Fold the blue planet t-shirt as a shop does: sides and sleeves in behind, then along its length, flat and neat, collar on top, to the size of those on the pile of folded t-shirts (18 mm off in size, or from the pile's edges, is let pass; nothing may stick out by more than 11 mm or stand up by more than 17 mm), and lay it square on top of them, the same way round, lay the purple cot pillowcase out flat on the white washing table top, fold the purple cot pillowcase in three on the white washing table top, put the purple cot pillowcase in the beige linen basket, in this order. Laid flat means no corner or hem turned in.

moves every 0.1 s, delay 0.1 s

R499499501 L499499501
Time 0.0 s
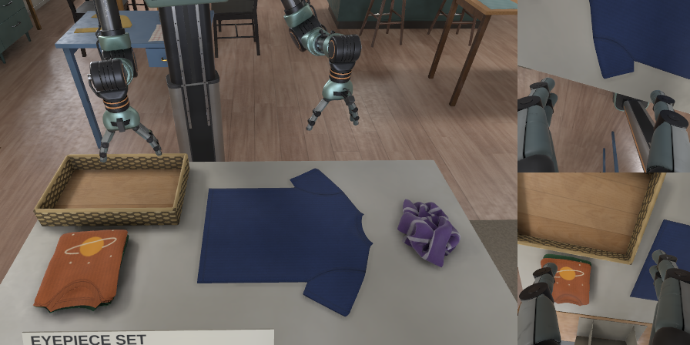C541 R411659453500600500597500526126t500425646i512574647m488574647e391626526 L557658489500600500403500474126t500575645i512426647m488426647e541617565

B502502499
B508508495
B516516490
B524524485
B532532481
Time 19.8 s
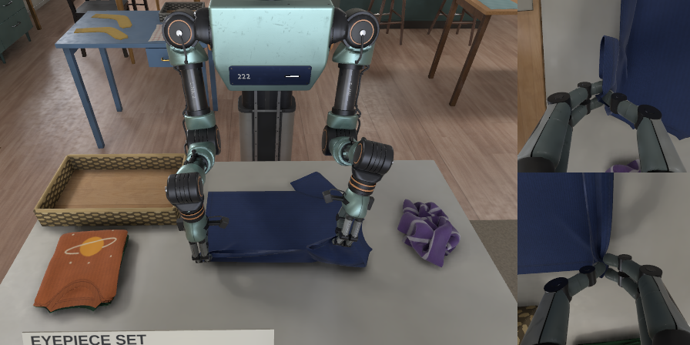C541 R464704401510599495501495400000t500494642i512507645m488508645e458668481 L551684399478594476496524597000t500505642i512495644m488494644e562669482

R499499509 L500500530
R500500509 L500502529501500500500
R500500508 L499503526502500500500
R500499505 L499502517
hold
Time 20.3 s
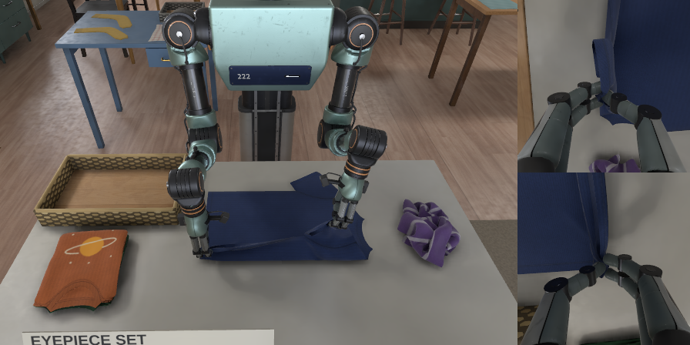C541 R464704405510599495501495400000t500494642i512507645m488508645e459669484 L551685413478595476496523597000t500505642i512495644m488494644e560671494

R500500501 L500500501
hold
hold
hold
hold
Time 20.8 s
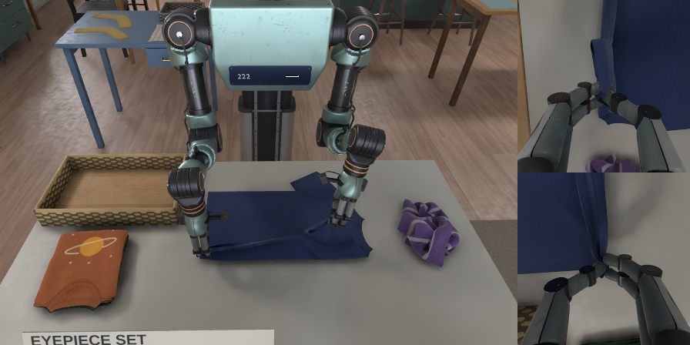C541 R464704406510599495501495400000t500494642i512507645m488508645e459669485 L551685414477595477496523597000t500505642i512495644m488494644e560671496

hold
hold
R500500504 L500503511501500500500
R500501507501500500500 L500507521502501499500
R500501508 L499509525503501499500
R500501507 L499511524503500499500
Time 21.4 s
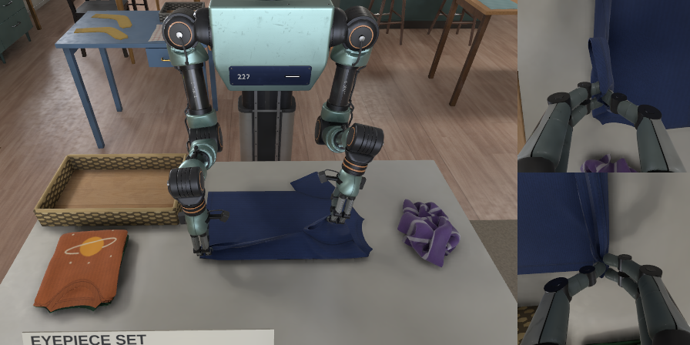C541 R464704407510599496501496400000t500494642i512507645m488508645e459669486 L551687420478595479497521598000t500505642i512495644m488494644e559672499

R500502506 L499512521503500499500
R500503506501500500500 L500514519504500499500
R500503506 L500514517504500500500
R500503505501500500500 L500515516504501499500
R500503504 L500515514504501499500
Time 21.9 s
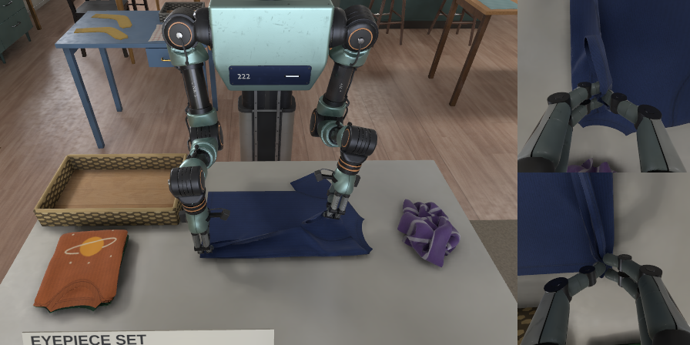C541 R464706410510599497501497400000t500494642i512507645m488508645e459670488 L550694429479597485497515599000t500505642i512495644m488494644e556672509

R499504504501500500500 L499515512505500499500
R499504504 L500515510505500500500
R500503503501500500500 L500515508504500500500
R500503502 L500515506503501500500
R500503502501500500500 L500514505504501499500
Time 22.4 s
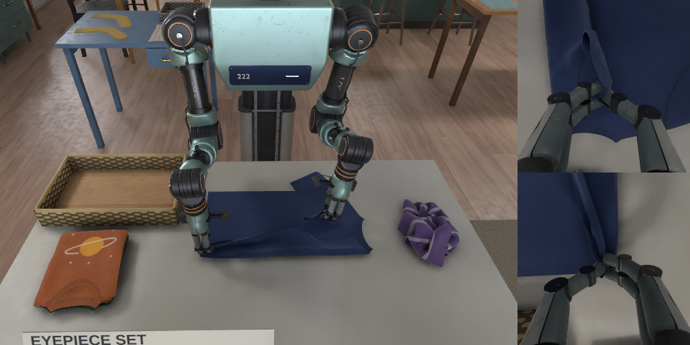C541 R464708411510599499501498400000t500494642i512507645m488508645e459670489 L550702435480598493498507600000t500505642i512495644m488494644e556671513

R500503502 L500513504504500499500
R500502502 L500512503503500500500
R500502502501500500500 L500511502503500500500
R500502501 L500509502
L500506501501500500500
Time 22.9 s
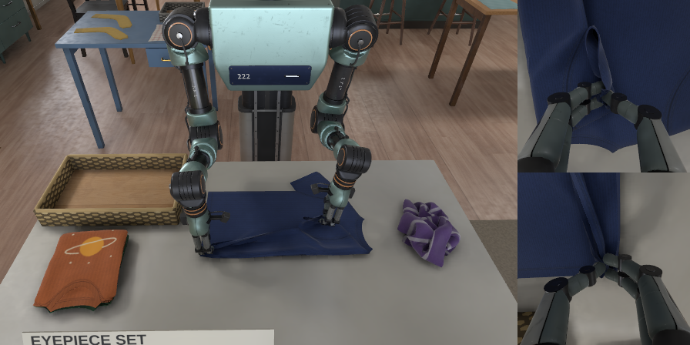C541 R464710412510599500501500400000t500494642i512507645m488508645e459670489 L550709436481598499499501600000t500505642i512495644m488494644e557671514

hold
hold
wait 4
R500498501 L500495500499500500500
R500497500 L500490499498500500500
R500497499499500500500 L500486498497500501500
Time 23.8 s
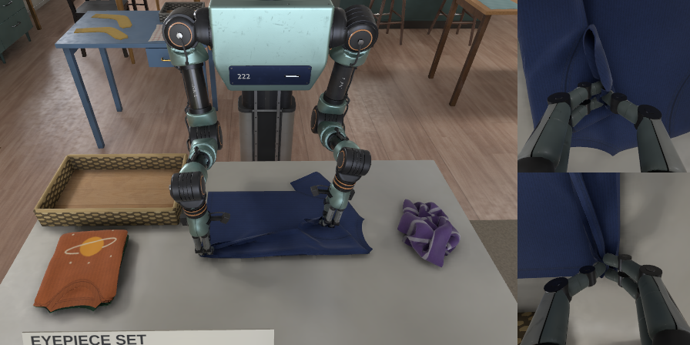C541 R463710412510599500501500400000t500494642i512507645m488508645e458670489 L550710436480598499499501600000t500505642i512495644m488494644e557671514

R500496499 L500485496497500501500
R500496499 L500484495496500501500
R500495498 L500484493496499501500
R500496497499500500500 L500484493496499500500
R500496497 L500483491495500500500
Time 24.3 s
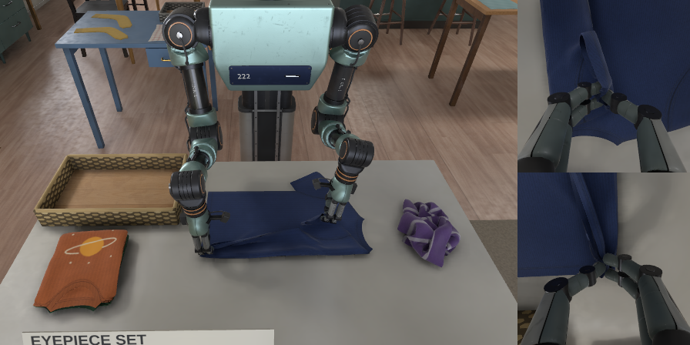C541 R463708411510599499501499400000t500494642i512507645m488508645e459670488 L550703433479598493499507600000t500505642i512495644m488494644e558671512

R500495496 L499481489495500500500
R500495496499501500500 L500481486495499500500
R500495495 L500481482495499500500
R500496494499500500500 L501482480494499500500
R500497494499500500500 L501486478495500500500
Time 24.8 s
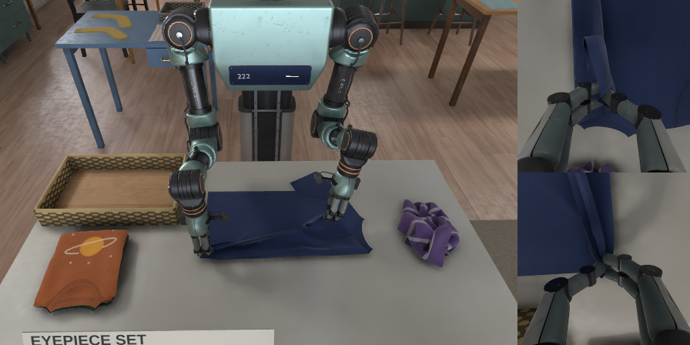C541 R463706408510599498500498400000t500494642i512507645m488508645e459670486 L550694426479597485498515599000t500505642i512495644m488494644e556672506

R500498493 L501490476496500500500
R500499492499500500500 L500494473
R500499491 L500495472499500499500
R500499493 L500496475
R500499495 L500498483
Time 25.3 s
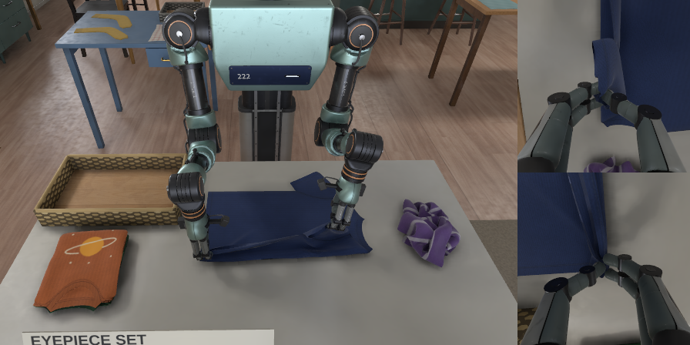C541 R464706404510599497500497400000t500494642i512507645m488508645e458669483 L551689413480596480498520598000t500505642i512495644m488494644e558671494

L500501496500499499500
R500500502 L500503508501500499500
R500500504 L499507518501500500500
R500501505 L499510522502500500500
R500502505 L500512523503500500500
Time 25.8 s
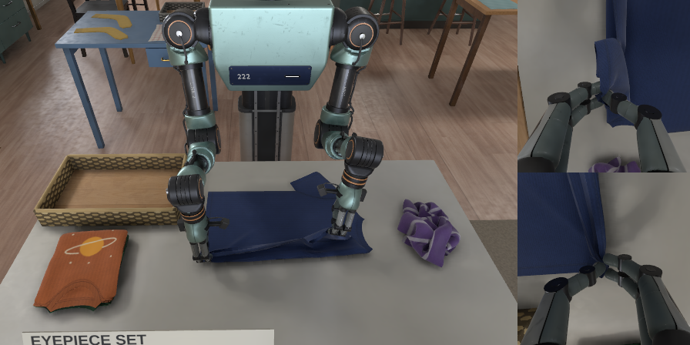C541 R464706403510599497500496400000t500494642i512507645m488508645e458669482 L551690411481596481498519598000t500505642i512495644m488494644e557671493

R500502504 L500512521503500500500
R500502504501500500500 L500513520504500499500
R500502504 L499514520505501499500
R500502505501500500500 L499513518505501499500
R500502504501500500500 L500513516504500499500
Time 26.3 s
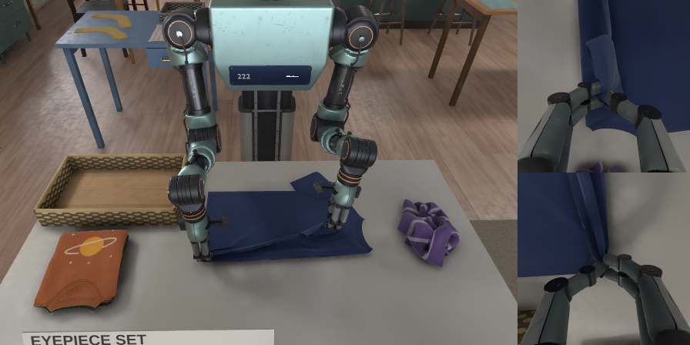C541 R464708405510599497500497400000t500494642i512507645m488508645e458669484 L550697422482597487498513599000t500505642i512495644m488494644e555671503

R500502504 L500513513504500499500
R500502504 L500513511504500499500
R500501503501500500500 L500512508504500500500
R500501503 L500512507504500500500
R500501503 L500511506503501499500
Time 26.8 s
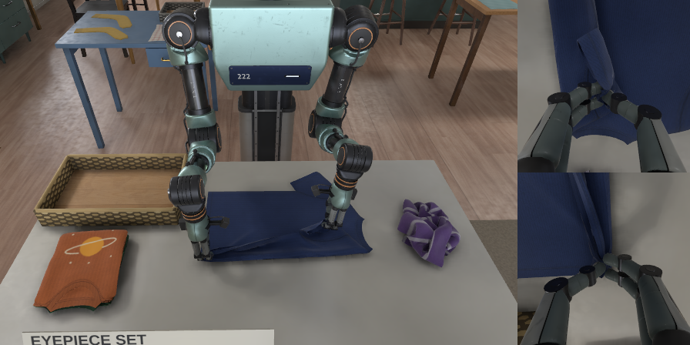C541 R464709406510599499500499400000t500494642i512507645m488508645e458669485 L550704428483598494499506600000t500505642i512495644m488494644e555671507

R500501503 L500510505503501499500
R500501502 L500509504
R500501502501500500500 L500508502502500500500
L500505502
hold
